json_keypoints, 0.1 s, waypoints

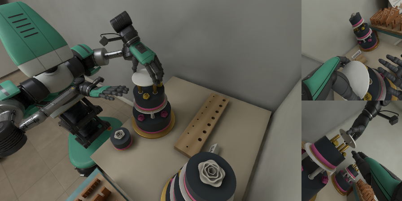R 556 60 205, 77 -2 -64, 62 26 74, 29, tips 56 104 74, 27 143 96, 4 153 102, -18 145 97, -40 120 88. L 627 182 304, 0 -1 -100, -99 10 0, 96, tips 15 20 119, 21 -110 121, 4 -110 124, -12 -107 122, -28 -104 102. Base. Camera 980 -179 678, -48 51 -71, 79 60 -11
{"right": {"points": [464.0, 63.1, 281.3, 541.1, 54.1, 186.6, 571.6, 66.8, 222.9], "thumb": [55.8, 103.9, 74.3], "index": [26.8, 143.1, 96.4], "middle": [4.3, 152.9, 102.2], "ring": [-17.7, 144.9, 97.3], "little": [-39.6, 120.3, 88.5]}, "left": {"points": [627.5, 182.7, 424.2, 569.4, 187.9, 304.4, 684.8, 176.3, 304.1], "thumb": [14.9, 19.6, 119.2], "index": [20.6, -109.7, 121.5], "middle": [3.9, -109.9, 123.8], "ring": [-11.9, -107.0, 121.6], "little": [-28.1, -103.7, 102.4]}, "base": [0.0, 0.0, 0.000]}

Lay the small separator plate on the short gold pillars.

{"right": {"points": [463.8, 63.1, 281.7, 541.1, 54.3, 187.1, 571.2, 66.8, 223.1], "thumb": [55.6, 103.9, 73.6], "middle": [4.1, 152.4, 103.1], "ring": [-17.6, 145.1, 97.1], "little": [-40.2, 122.8, 85.2]}, "left": {"points": [628.6, 184.5, 424.7, 570.0, 181.2, 305.0, 685.8, 187.3, 304.4], "thumb": [12.9, 12.3, 121.2], "index": [20.0, -100.4, 124.2], "middle": [4.3, -102.6, 124.4], "ring": [-11.9, -105.9, 121.7], "little": [-28.0, -104.2, 102.4]}, "base": [0.2, 0.1, 0.000]}
